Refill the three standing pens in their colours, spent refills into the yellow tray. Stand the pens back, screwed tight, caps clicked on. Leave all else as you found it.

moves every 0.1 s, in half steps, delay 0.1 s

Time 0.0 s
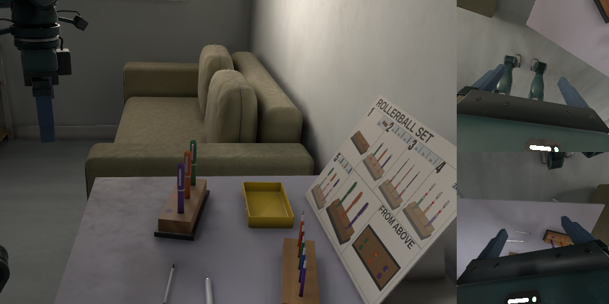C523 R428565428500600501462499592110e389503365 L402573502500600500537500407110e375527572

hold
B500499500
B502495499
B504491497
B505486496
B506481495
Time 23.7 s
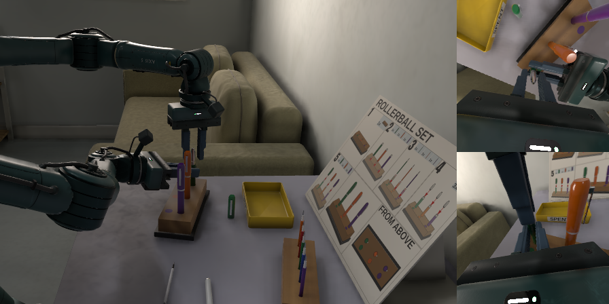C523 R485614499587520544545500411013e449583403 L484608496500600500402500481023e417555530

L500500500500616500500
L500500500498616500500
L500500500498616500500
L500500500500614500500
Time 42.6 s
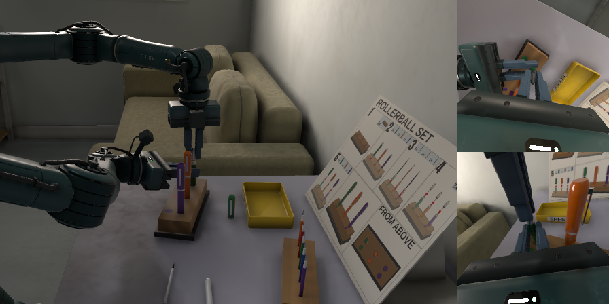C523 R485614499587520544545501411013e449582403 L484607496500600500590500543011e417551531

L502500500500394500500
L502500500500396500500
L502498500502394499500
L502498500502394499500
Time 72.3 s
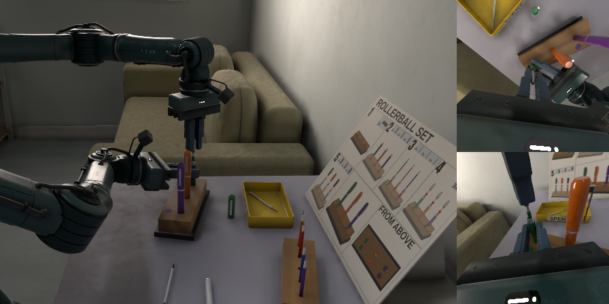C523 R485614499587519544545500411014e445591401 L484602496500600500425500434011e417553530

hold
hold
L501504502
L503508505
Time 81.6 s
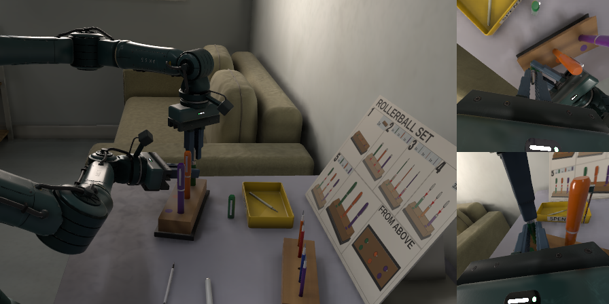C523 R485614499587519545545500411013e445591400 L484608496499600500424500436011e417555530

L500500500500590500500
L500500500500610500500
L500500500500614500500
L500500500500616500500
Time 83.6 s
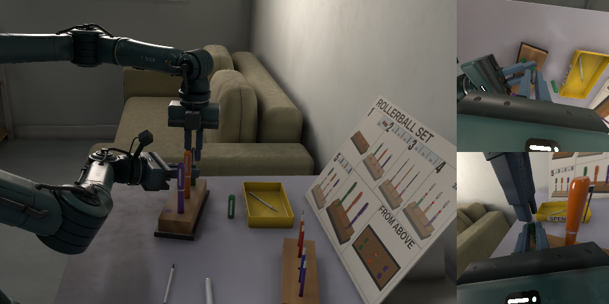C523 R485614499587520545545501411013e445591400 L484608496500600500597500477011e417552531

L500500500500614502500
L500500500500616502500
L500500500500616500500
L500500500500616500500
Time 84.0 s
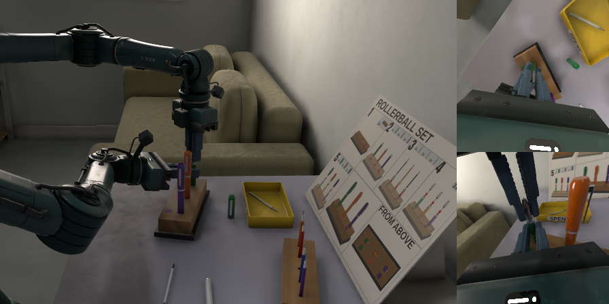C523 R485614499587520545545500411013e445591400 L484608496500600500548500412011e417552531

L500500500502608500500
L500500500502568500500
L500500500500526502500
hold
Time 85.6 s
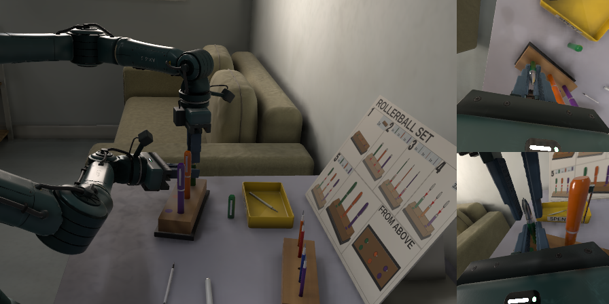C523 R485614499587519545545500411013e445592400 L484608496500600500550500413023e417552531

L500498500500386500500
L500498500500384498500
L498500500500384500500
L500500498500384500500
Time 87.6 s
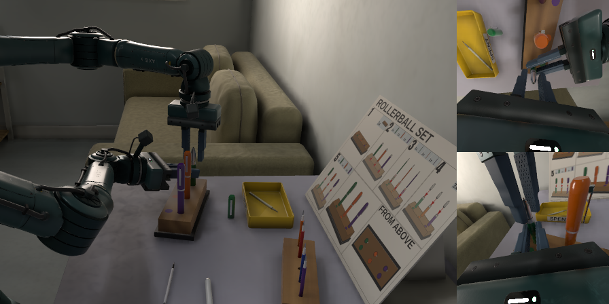C523 R485614499587519545545500411013e446592400 L484608496500600500400500501023e417554530

L498500500500386500500
L500500500500392500500
L500500500500430500500
hold
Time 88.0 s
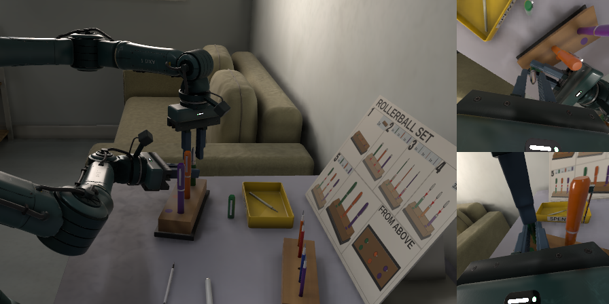C523 R485614499587519545545500411013e446592400 L484608496500600500423500436023e417555530

hold
L500500500500500500500
L500500500500500500477
hold
hold
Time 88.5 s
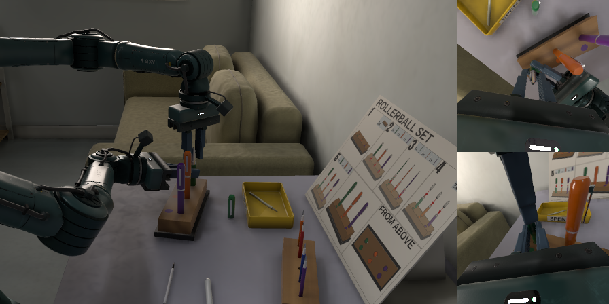C523 R485614499587519545545500411013e446592400 L484608496500600500425500434014e417555530

hold
hold
hold
L502500500500524500500
L502500500500570500500
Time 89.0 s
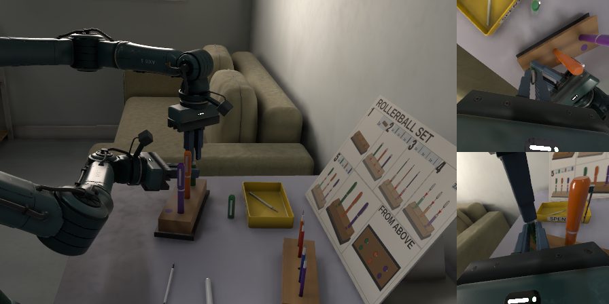C523 R485614499587519545545500411013e446592400 L484608496500600500424500436011e417555530

L500500500500602500500
L500500500500614500500
L500500500500616500500
L500500500500616500500
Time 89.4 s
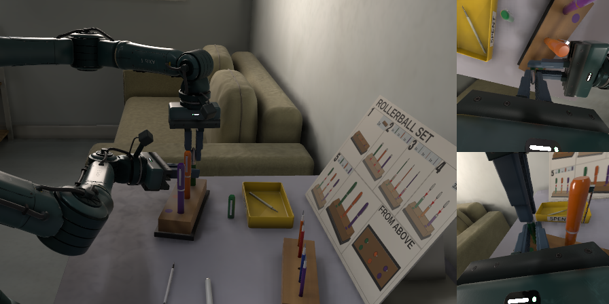C523 R485614499587520545545500411013e446592400 L484608496500600500400500503011e417555530

L500500500500614502500
L500500500500614502500
L500500500500616502500
L500500500500616500500
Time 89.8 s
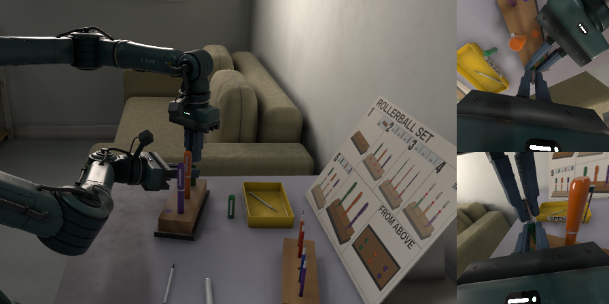C523 R485614499587520545545500411013e446592400 L484608496500600500435500576011e417554531

L500500500500614500500
L500500500500614502500
L500500500500616502500e503492497
L500500500500616500500
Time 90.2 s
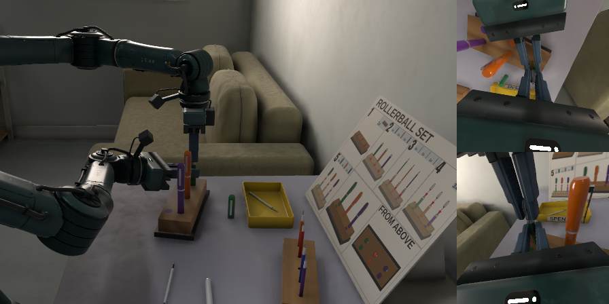C523 R485614499587520545545500411013e445591400 L484608496500600500513500599011e417554530

L500500500500614500500
L500502500500614500500
L500500500500616500500
L500500500500616500500
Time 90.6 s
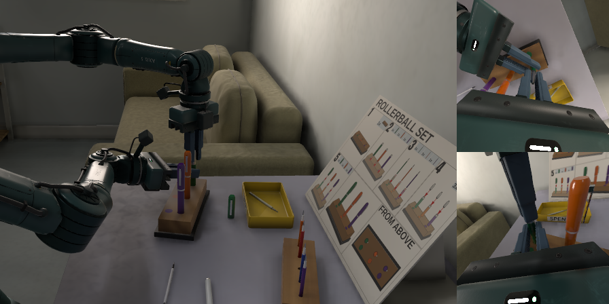C523 R485614499587520545545500411013e445591400 L484608496500600500582500557011e417553531

L500500500500614500500
L500500500502614500500
L500500500502616500500
L500500500500616502500
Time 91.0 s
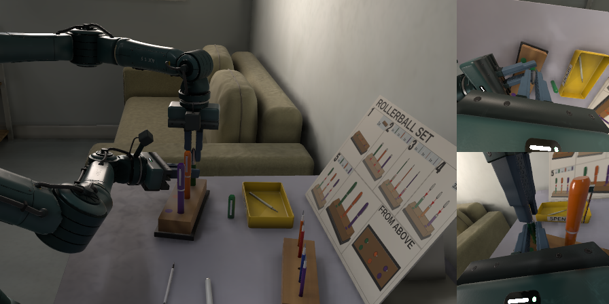C523 R485614499587519545545501411013e445591400 L484608496500600500597500477011e417552531

L500500500500616502500
L500500500500616500500
L500500500500614500500
L500500500500614502500
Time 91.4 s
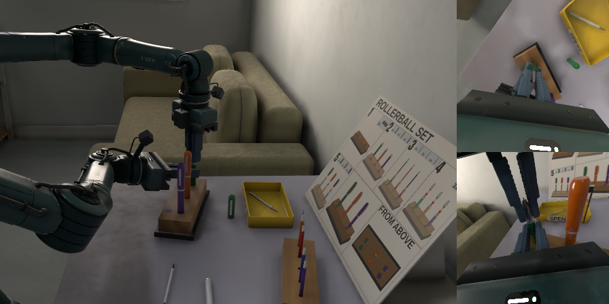C523 R485614499587520545545501411013e445591400 L484608496500600500548500412011e417552531

L500500500500590502500
L500500500502546500500
hold
hold
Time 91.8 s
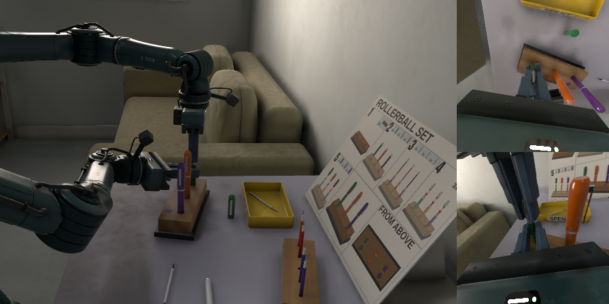C523 R485614499587519545545501411013e445591400 L484608496500600500499500400011e417552531

L500500500500500500512
hold
hold
hold
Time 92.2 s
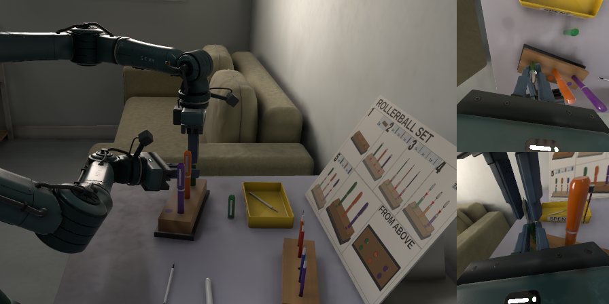C523 R485614499587519545545500411013e445591400 L484608496500600500499500400023e417552531

L500498500500492500500
L500498500500454500500
L500500500500412500500
L500500500500388500500
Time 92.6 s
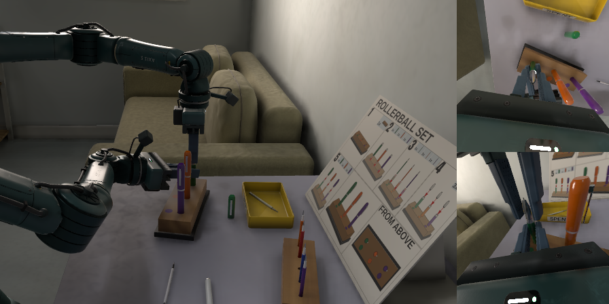C523 R485614499587519545545500411013e445591400 L484608496500600500521500402023e417552531

L500500500500384500500
L500500500502386500500
L500500500502386500500
L500500500500384500500e500498500
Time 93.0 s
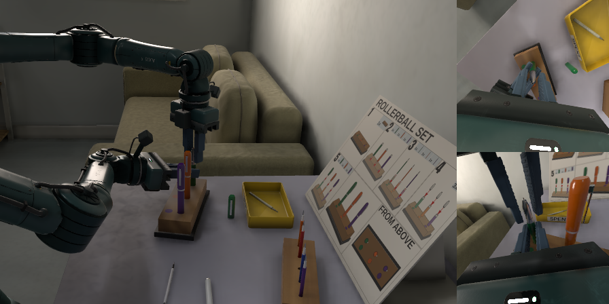C523 R485614499587519545545500411013e445591400 L484608496500600501586501449023e417553530

Re498506500 L500500500500384500500
L500500500500384500500
L500500498500386498500
L500500500500386498500
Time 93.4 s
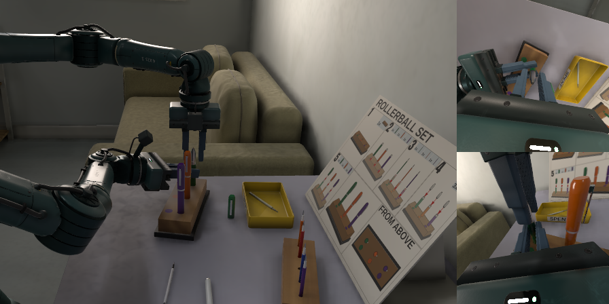C523 R485614499587519545545500411013e445592400 L484608496500600500595500530023e417553530

L500500500500384500500e502496499
L500500500500384500500
L500500500502386500500
L498502500502386500500
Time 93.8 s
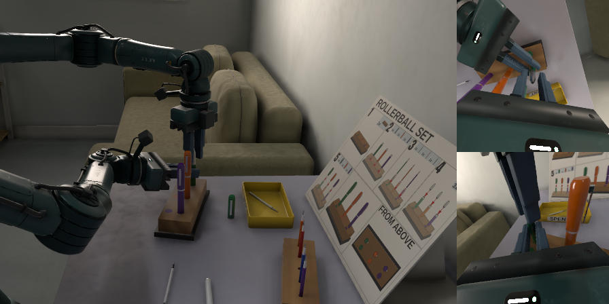C523 R485614499587519545545500411013e445591400 L484608496500600500541500591023e417553530

L500500500500386500500
L500498500500384498500
L500498500500384500500
L500500498500384500500
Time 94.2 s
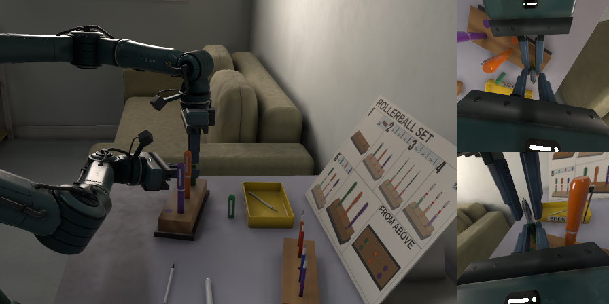C523 R485614499587519545545500411013e445591400 L484608496500600500460500592023e417554530

L500500500502384500500
L500500500502386500500
L500500500500386500500
L500500500500384500500
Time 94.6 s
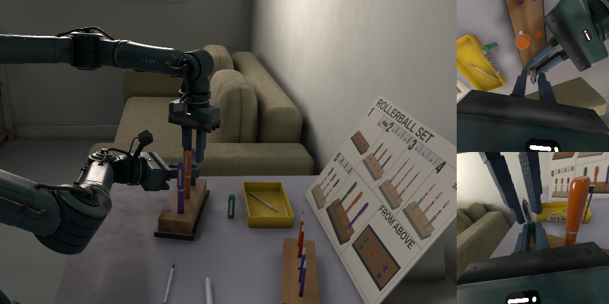C523 R485614499587519545545500411013e445591400 L484608496500600500405500532023e417555530

L498500500502384500500
L500500500502386500500e500498500
L500500500500394498500
L500500500500430498500
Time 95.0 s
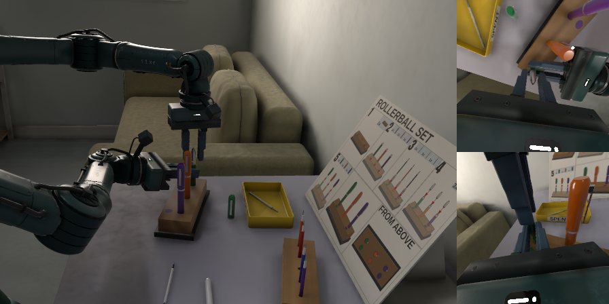C523 R485614499587519545545500411013e445592400 L484608496500600500412500452023e417555530

L500500500500472500500
hold
hold
hold
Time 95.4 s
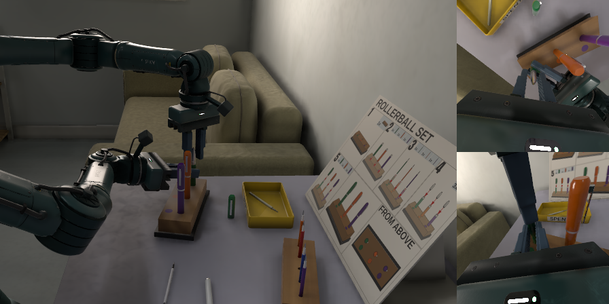C523 R485614499587519545545500411013e445592400 L484608496500600500425500434023e417555530

L500500498500500500477
hold
hold
L500500502
hold
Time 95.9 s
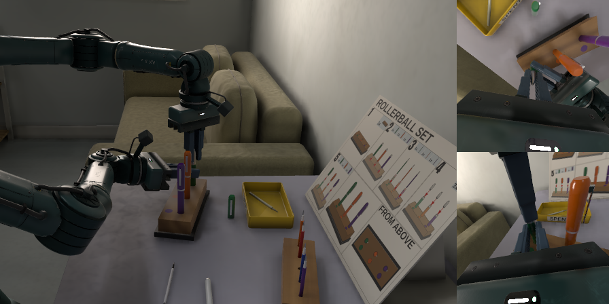C523 R485614499587519545545500411013e445592400 L484608496500600500425500434011e417555530

hold
L500500502500524500500
L500500502500566500500
L500500502500598500500
L500500500500608500500
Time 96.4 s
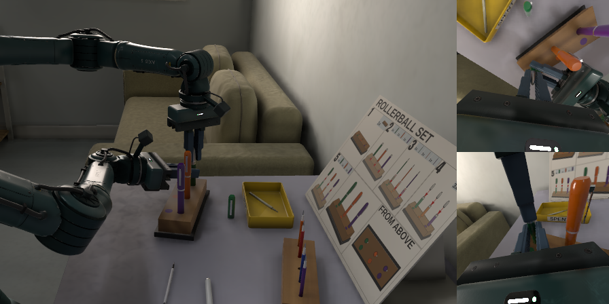C523 R485614499587519545546500411013e445592400 L484608496500600500408500460011e417555530

L500500500500610500500
L500500500500610500500
L500500502500608500500
L501500502500608500500
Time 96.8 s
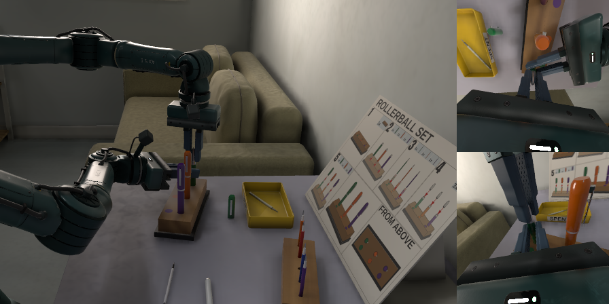C523 R485614499587520545545500411013e445592400 L484608496500600500407500537011e417554531

L502500500500610500500
L502500500502608500500
L500500500502608500500
L500500500500610500500
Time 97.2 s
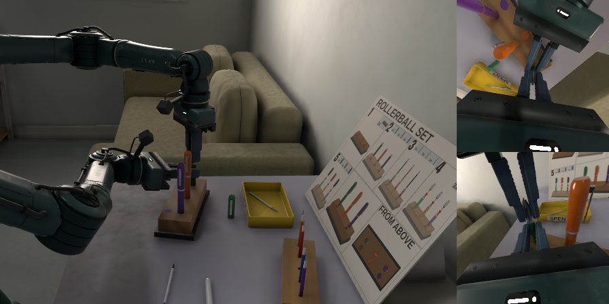C523 R485614499587520545545501411013e445592400 L484608496500600500461500592011e417554531

L500500500500610502500
L500500500500608502500
L502500500500608500500
L500500500500610500500
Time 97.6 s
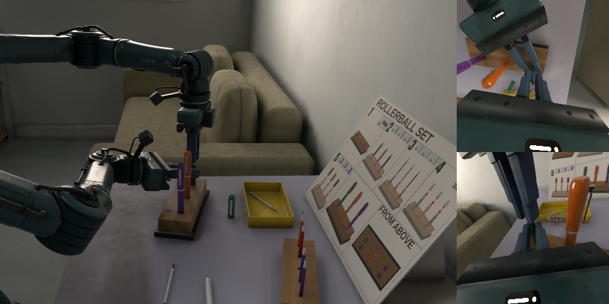C523 R485614499587519545545501411013e445592400 L484608496500600500538500592011e417553531

L500500500500610500500
R500500500 L500500500500610500500
L500500498500610500500
L500500498500610500500
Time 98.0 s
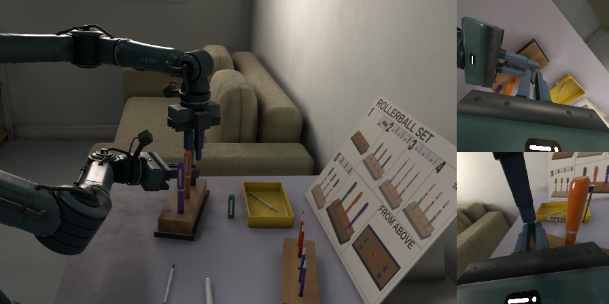C523 R485614499588519544545500411013e445592400 L484608496500600500593500538011e417553530

L500500500500588500500
L500500500500546500500
hold
hold
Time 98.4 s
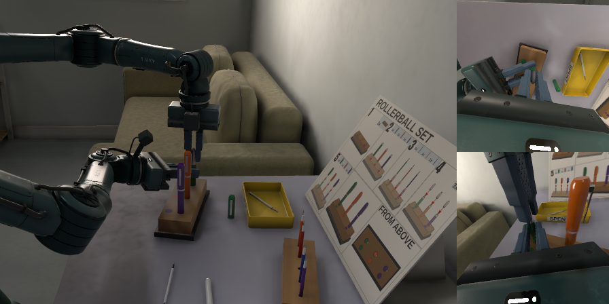C523 R485614499588520544545500411013e445592400 L484608496500600500599500489011e417553530

L500500500500500500521
hold
hold
hold
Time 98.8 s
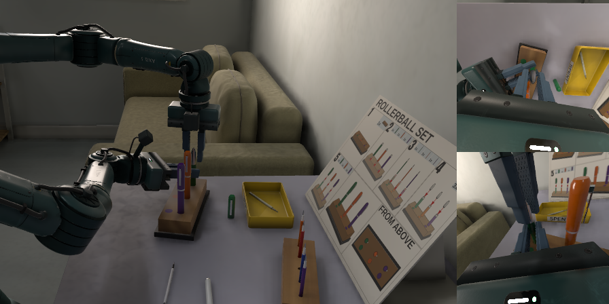C523 R485614499587519544545500411013e445592400 L484608496500600500599500489028e417553530

R500500500500500500510 L500496500
L500474500
L503450497
L523442483
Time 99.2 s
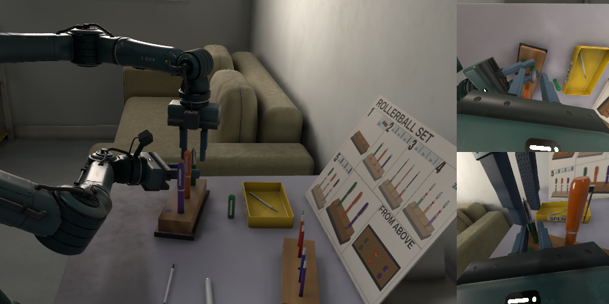C523 R485614499587519544545500411023e445592400 L484605496500600500599500489032e417550530

L546452464
L567472447
L577496439
L577522441500500500500
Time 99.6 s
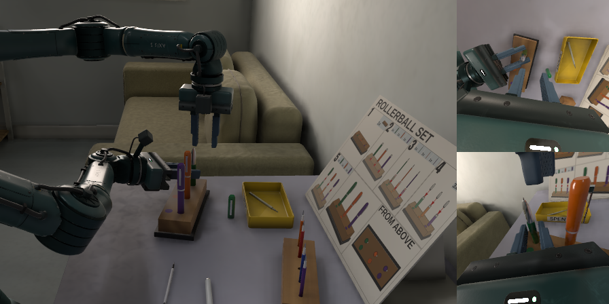C523 R485614499587519544545500411023e445592400 L495596488500600500599500489032e428547515

L569548447
L546576466500500500500
L523590483
L507580498
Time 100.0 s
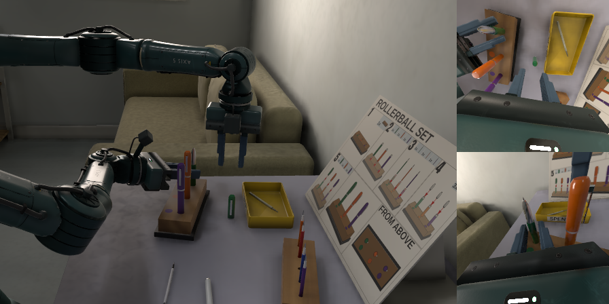C523 R485614499587519544545500411023e445592400 L507608479499600500599501489032e434552495

L502556500
L502528500
hold
L500502500
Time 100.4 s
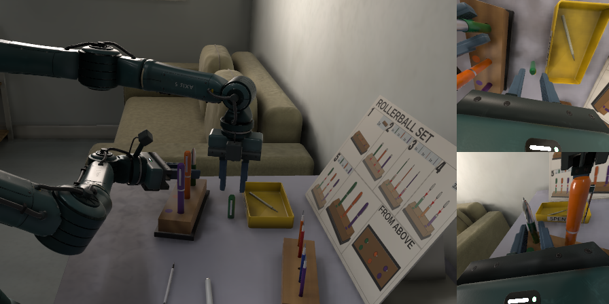C523 R485614499587519544545500411023e445592400 L507618479500600500599500489032e434556493

hold
hold
hold
L500516500
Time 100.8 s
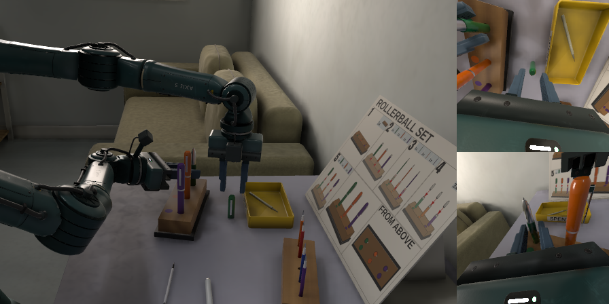C523 R485614499587519544545500411023e445592400 L507618479500600500599500489032e434556494

L500532500
L500544500
L500544500
L500540500
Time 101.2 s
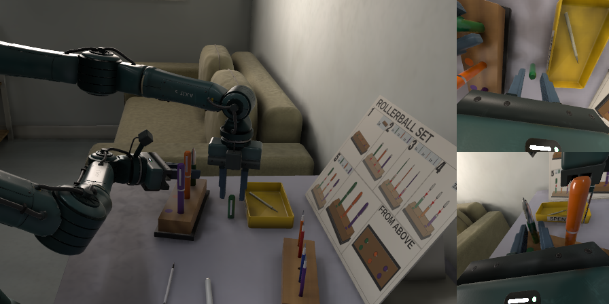C523 R485614499587519544545500411023e445592400 L507624479500600500599500489032e434560491

L500530500
L500518500
hold
hold
